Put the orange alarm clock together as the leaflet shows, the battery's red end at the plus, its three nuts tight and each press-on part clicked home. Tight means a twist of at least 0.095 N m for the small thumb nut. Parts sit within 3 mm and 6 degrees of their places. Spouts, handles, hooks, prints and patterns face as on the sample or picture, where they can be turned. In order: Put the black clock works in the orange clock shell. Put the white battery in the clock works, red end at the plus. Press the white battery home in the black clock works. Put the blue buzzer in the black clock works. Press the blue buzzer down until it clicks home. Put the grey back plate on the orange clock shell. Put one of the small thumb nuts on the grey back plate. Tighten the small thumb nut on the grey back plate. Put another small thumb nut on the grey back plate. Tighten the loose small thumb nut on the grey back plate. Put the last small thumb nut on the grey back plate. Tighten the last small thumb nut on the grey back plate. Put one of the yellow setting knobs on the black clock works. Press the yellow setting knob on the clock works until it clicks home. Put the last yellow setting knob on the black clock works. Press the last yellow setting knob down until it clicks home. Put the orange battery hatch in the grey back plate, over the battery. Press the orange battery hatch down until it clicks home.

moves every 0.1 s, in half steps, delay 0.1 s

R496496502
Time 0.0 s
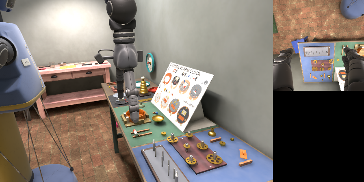C519 R490553376499600500479500598152t500408677i515590678m485590678e384442356

B500500502
B499500509
B499501518
B499502527
B498502535
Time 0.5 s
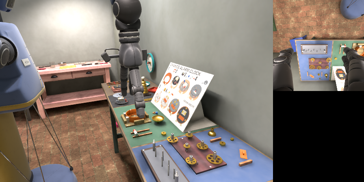C519 R497553387499600500474500597152t500408677i515590678m485590678e392442361

B497502543
R497496500 B497503551
B497503558
B496503564
B496503569
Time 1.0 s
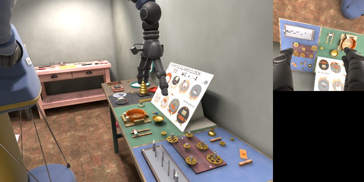C519 R517553432499600500455500589152t500408677i515590678m485590678e419442386

B496504573
B495504576
B495504577
B495504580
B495504579
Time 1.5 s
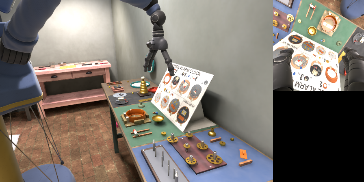C519 R527553510499600499428500570152t500408677i515590678m485590678e448442429

B496504578
B496504577
B495503573
B496503569
B496503564
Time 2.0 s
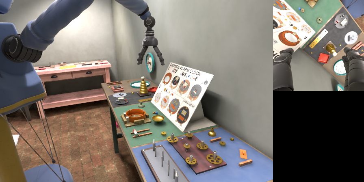C519 R518553571500600499413500549152t500408677i515590678m485590678e462442478

B496503559
B497503551
B498503544
B498502537
B498501528
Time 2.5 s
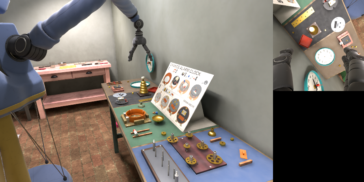C519 R501553613500600499405500532152t500408677i515590678m485590678e464442511

B499501519
B500501510
hold
hold
hold
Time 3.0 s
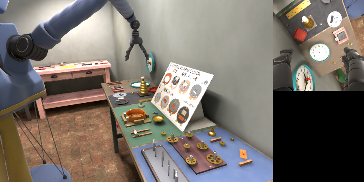C519 R497553621500600499404500528152t500408677i515590678m485590678e463442518

R489496484500498500500t500508500i500492500m500492500e494490495
R479496468500494500500t500512500i500488500m500488500e488478480
R467506454500492500500t500511500i500489500m500489500e498494460
R463522443500490500500t500509499i500490499m500490499
R463532441500488500500t500507500i500489500m500489500
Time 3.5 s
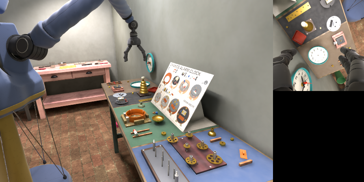C519 R491556611500600499403500523133t500421677i515577678m485577678e463440508

R463536441499486502500t500506500i500489500m500489500
R461536442499484502500t500506500i500489500m500489500
R461536442500484503500t500507500i500489500m500489500
R461536442499484502500t500507500i500489500m500489500
R463538441499484502500t500508500i500489500m500489500e496510459
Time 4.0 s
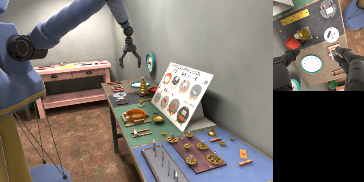C519 R481567595499600499400499508106t500432677i515560678m485560678e466449491

R461540442499484502500t500508500i500488500m500488500e485488463
R464538442500484500500t500509500i500488500m500488500e489498461
R464540442499484502500t500509500i500488500m500488500
R467542441500484503500t500509500i500488500m500488500
R470542441500484503500t500509500i500495500m500495500
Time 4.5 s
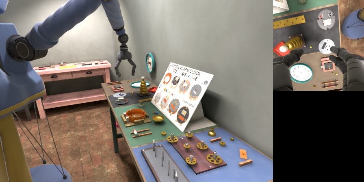C519 R472579579498600499400498492076t500444677i515543678m485543678e463449479

R470542441500482500500t500510500i500495500m500495500
R473542441500484500500t500511500i500497500m500497500
R477542439499486502500t500512500
R481542437499486502500t500506499i500493499m500493499
R484544439500486500500i500499500m500499500
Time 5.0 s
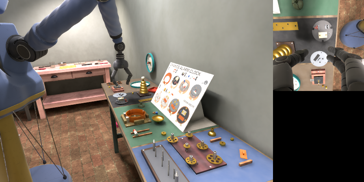C519 R466592562497600499403497477055t500459677i515537678m485537678e460450469

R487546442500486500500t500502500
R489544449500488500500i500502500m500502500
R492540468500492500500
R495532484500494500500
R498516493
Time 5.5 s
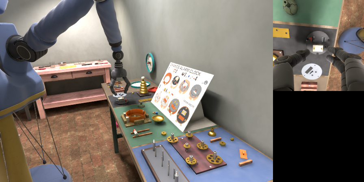C519 R464604551497600499406497467053t500461677i515537678m485537678e459452465

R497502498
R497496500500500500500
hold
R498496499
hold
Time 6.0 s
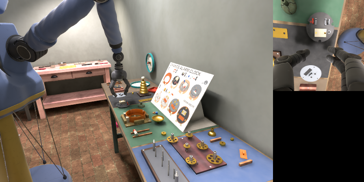C519 R464605551497600499406496467053t500461677i515537678m485537678e459452465

hold
R500482490
R503470477500498500500
R508476453
R514490433500498500500
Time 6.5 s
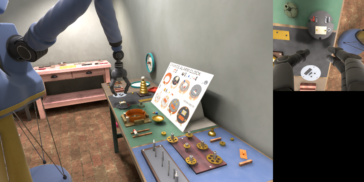C519 R465601543497600499406496466053t500461677i515537678m485537678e455446462

R516496427
R516502431500498500500
R510514455500498500500
R502522478500498500500
R501516493
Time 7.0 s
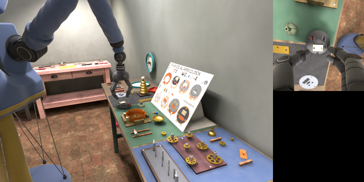C519 R469605531496600499407496464053t500461677i515537678m485537678e449442456

hold
hold
hold
R496496499
hold
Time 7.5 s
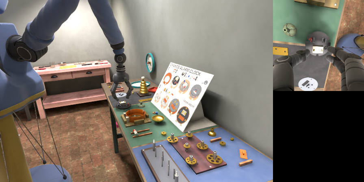C519 R469605531496600499407496464053t500461677i515537678m485537678e449442456

R494494501
hold
hold
hold
R501508498
R502522497
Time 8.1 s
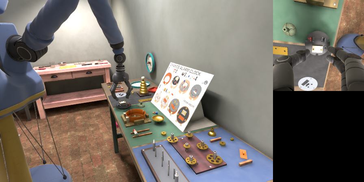C519 R468605531496600499407496464053t500461677i515537678m485537678e449442456

R502530497
R500530500500500497500
R497522500
R496514499
R498506499
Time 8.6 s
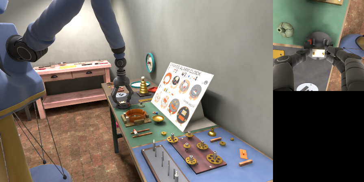C519 R469613531497600498407497464053t500461677i515537678m485537678e453447458

R498500499
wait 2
R498498499t500505500i500495500m500495500
R497498498
R497498498t500506500i500495500m500495500
Rt500506500i500495500m500495500
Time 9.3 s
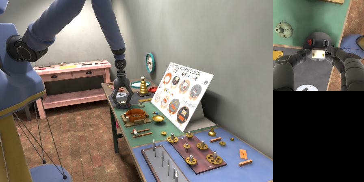C519 R469614530497600498407497464044t500466677i515532678m485532678e454448458

Rt500506500i500495500m500495500
Rt500506500i500495500m500495500
Rt500500499i500499500m500501500
Rt500507498i500496499m500495499
Rt500513496i500492498m500491498
Rt500518494i500488496m500487496
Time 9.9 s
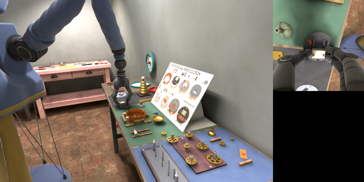C519 R469614530497600498407497464036t500471677i515529678m485530678e454448458

Rm500487496
Rt500516495i500487496m500486496
Rt500511497i500492498m500490498
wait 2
R498478499500508500500
R502458491500518500500
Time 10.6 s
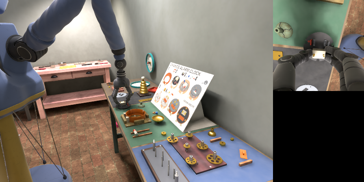C519 R469612530497600499406497467036t500471676i515529678m485530678e453447457

R513452470500538500500
R524452446500560500500i500491498m500489497
R539456424501574498500t500514496i500490498m500488497
R550462410501582498500t500515495i500488497m500487496
R551464405500584500500t500516495m500486496
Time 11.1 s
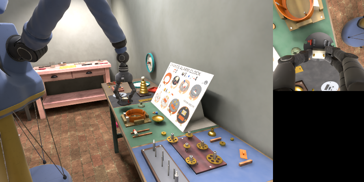C519 R478600514498600501403498524035t500471676i515528678m485530678e439437446

R550464402500586500500
R547474397500586500500
R544486397499582502500
R537496413499574502500
R532504429499566502500
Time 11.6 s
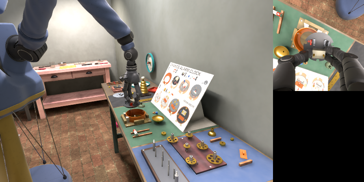C519 R491595487498600503449497586035t500471676i515528678m485530678e426436432

R520516455500546500500
R511522476498524499500
R503514492
Rt500511497i500492498m500490498
R498496503498500499500
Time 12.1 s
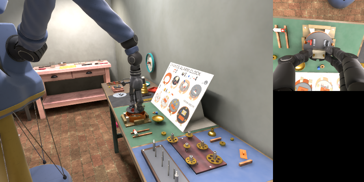C519 R495599480499600503470497595036t500471677i515528678m485530678e427439429

hold
Rm500490497
hold
hold
R499498502
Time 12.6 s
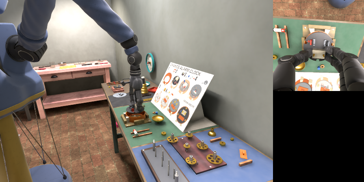C519 R495599480499600503471497596036t500471677i515528678m485530678e427439429

R500498503
hold
hold
hold
R496510499503498500500
R496522499506496499500
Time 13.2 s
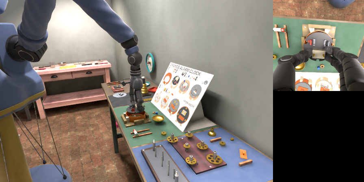C519 R495601480499600504470496595036t500471677i515528678m485530678e427440429

R496530499
R497532500
R499526502
R500516503
R499506502
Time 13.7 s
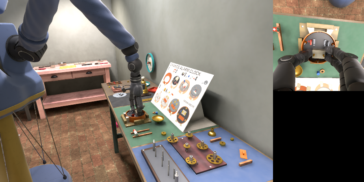C519 R495609480499600505469495595036t500471677i515528678m485530678e430445428

R497500500
hold
hold
hold
R499500502
R499502502
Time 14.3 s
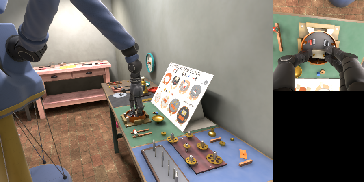C519 R494609480499600505469495595036t500471677i515528678m485530678e431445428

R497502500
R497502500
R499502502
R499502502
R497502500
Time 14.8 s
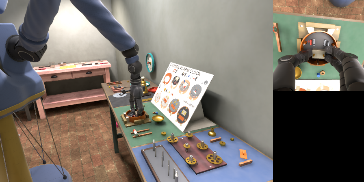C519 R494611480499600505469495595036t500471677i515528678m485530678e431446428

R497502500i500491497m500489497
R499496502t500514496i500489497m500487497
hold
hold
hold
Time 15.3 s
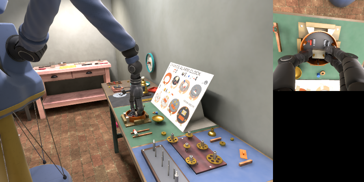C519 R494611480499600505469495595035t500471677i515528678m485530678e431446428

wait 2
R498498503t500509498i500493498m500492498
Rt500501500i500499500m500499500
Rt500499500i500501500m500501500
Rt500498500i500503500m500503500
R499498502t500497500i500504500m500504500
Ri500503500
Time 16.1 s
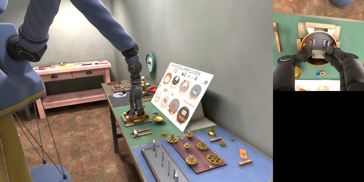C519 R494611480499600505469495595040t500468677i515531678m485531678e431446428

Ri500502500
Rt500499499m500504500
R499494502i500501500
R499486502
R499474502m500504501
R497462500m500500501
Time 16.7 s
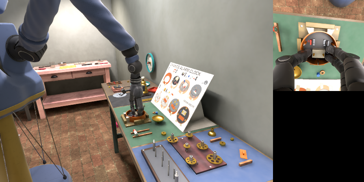C519 R494609480499600505469495595044t500466676i515533678m485534678e430444428

R497462500m500498500
R499478502
R499494502
hold
hold
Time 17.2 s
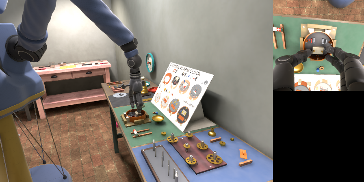C519 R494603480499600505469495595044t500466676i515533678m485533678e428441428

hold
hold
R498496499
R498496499
hold
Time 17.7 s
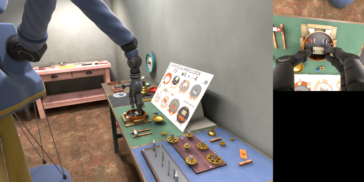C519 R494603480499600505469495595044t500466676i515533678m485533678e428441428

hold
R497484490t500506501i500493500m500493500
R497472475500502500500t500511501i500488500m500488500
R496476454499518502500t500508500i500493500m500492500
R494490439498538503500t500504499i500496499m500496499
R496500434496558505500t500503500i500497500m500497500
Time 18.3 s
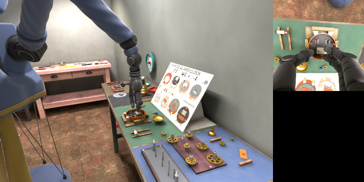C519 R494599472499600505479495598026t500475677i515524678m485524678e422439425

R497504432496572505500t500505499i500496499m500496499
R497506435494582505500t500510497i500492498m500492498
R496506434492588507500t500501500i500498500m500498500
R495506435494590505500t500503500i500498500m500498500
R495508435492588504500t500496502i500502501m500502501e491540465
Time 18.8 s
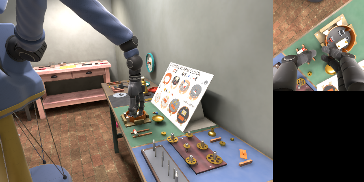C519 R493601453497600502551500586015t500481675i515519677m485519677e416445415

R493512437492582504500t500497501
R496514444493574502500
R497522462493558502500
R499526482494538501500
R500518497496518499500
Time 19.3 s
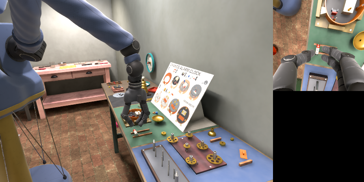C519 R492606438495600499594505534019t500478676i515520678m485520678e414454408

R499502502497504500500
hold
hold
R494506501
R492514501
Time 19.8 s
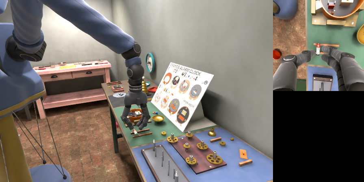C519 R492608438495600498595506529019t500478676i515520678m485520678e414454408

R496518502501500498500
R498518503
R498514503
R499510502
R499504502
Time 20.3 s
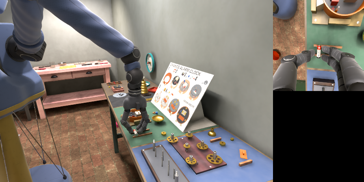C519 R491613438495600499595505529019t500478676i515520678m485520678e415457407

hold
hold
R499498504t500504500i500497500m500497500
Rt500505500i500496500m500496500
R500500503
R500498503t500505500i500496500m500496500
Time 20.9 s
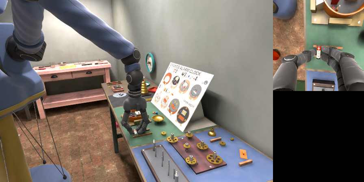C519 R492614438495600499595505529013t500482676i515517678m485517678e416458408

Rt500505500i500496500m500496500
Rm500496500
Rt500501500i500501500m500501500
Rt500504498i500498499m500498499
Rt500507497i500495498m500495498
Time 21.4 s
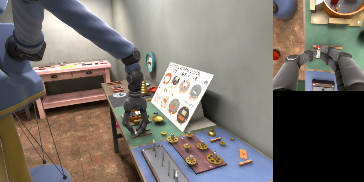C519 R492614438495600499595505529008t500485677i515515678m485515678e416457408

Rt500509496i500492497m500492497
hold
Rt500509496
R498488503
R498472503500494500500
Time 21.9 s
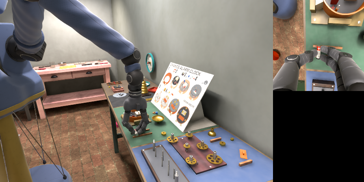C519 R492613438495600499595505529000t500489675i515512677m485512677e415457408

R495462509500478500500t500502499i500497499m500496499
R494462518501456498500t500499501i500500501
R492470527502438497500t500500501i500500501
R492480527502442497500t500498503i500500502m500500502
R497490518501470498500t500499503i500499502
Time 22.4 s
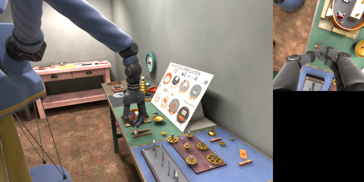C519 R490606442497600498578503562000t500493674i515509676m485509676e414448412

Ri500498501m500499501
R499500502t500501500i500499500m500500501
R499498502t500504498i500497499m500497499
R500496497500512500500t500502498i500500499m500499499
R500498490499528502500t500494500i500506500m500505500
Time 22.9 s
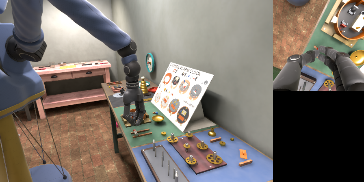C519 R490605443497600499574503567000t500493676i515508678m485508678e413448412

R502504484499540502500t500487501i500512501m500511501
R505510484496544502500t500486501i500512501m500512501
R504514485496542502500
R502516491499534502500
R499510494500522500500
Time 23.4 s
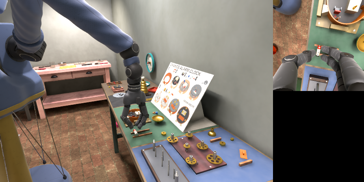C519 R492609438495600498593505535018t500479676i515520678m485519678e414453409

hold
hold
hold
R500508503
R502520504497500500500
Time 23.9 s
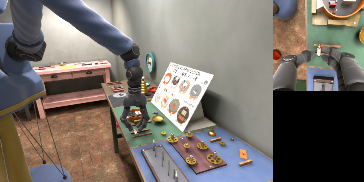C519 R492610438495600499596505529020t500478676i515520678m485520678e415455408

R500520503
R499514502
R498506503
R498500503
hold
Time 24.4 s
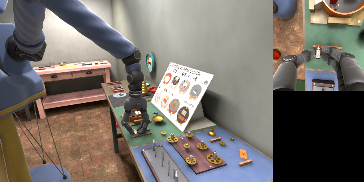C519 R492614438495600498596505529019t500478676i515520678m485520678e417457409

hold
Rt500504500i500495500m500495500
hold
Rt500504500
Rt500504500i500495500m500495500
Rt500504500i500495500m500495500
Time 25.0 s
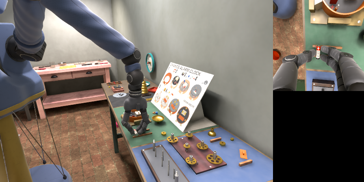C519 R492614438495600498596505529010t500483676i515515678m485515678e417457409

Rt500504500
Rt500501500i500499500m500499500
Rt500504498i500497498m500497498
hold
Rt500506498i500496499m500495499
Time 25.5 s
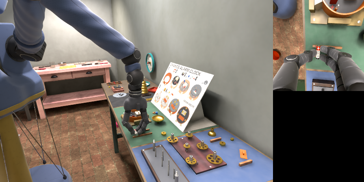C519 R492614438495600498596505529007t500484677i515514678m485514678e417457409

hold
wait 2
Ri500496498
hold
hold
R500498503497500518500
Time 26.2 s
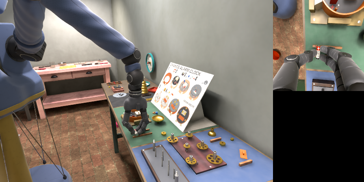C519 R492614438495600498596505529006t500485677i515513678m485513678e417457409

R505498504494500531500
R505502506496502522500
hold
R494500501499500502500
hold
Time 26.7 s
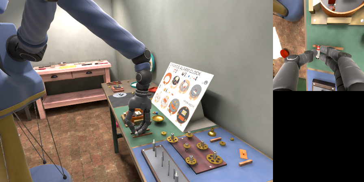C519 R493614438481598495594520528004t500486676i515512677m485513678e427457417

Rt500502499i500498500m500497499
R496500502t500501500i500499500m500499500
Rt500499500i500501500m500501500
R494504501498498503500t500498500i500502500m500502500
R494508501t500496500i500504500m500504500
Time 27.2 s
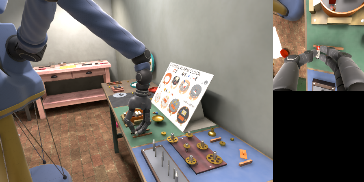C519 R493614438480598493594521529006t500485676i515514677m485513677e428457418

R496508502499500504500t500496500i500504500m500504500
R494508501499500504500i500504500m500505501
R496508499499500504500i500504501m500505502
Ri500504501m500506503
Ri500505502
